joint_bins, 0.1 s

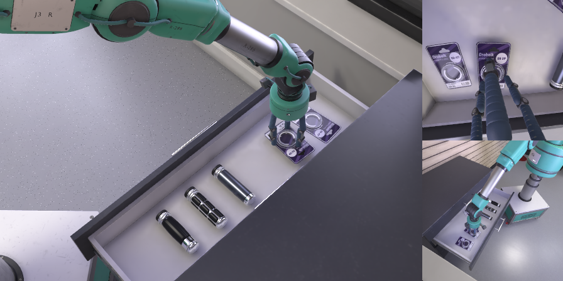R joints -28 82 25 33 0 40 33, 811 418 37, 0 0 -100, -8 -100 0, 62. Torso joints 138. Camera 726 -460 1307, -8 56 -82, 100 5 -7

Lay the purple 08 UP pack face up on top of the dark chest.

128 121 131 133 128 127 128 118 128
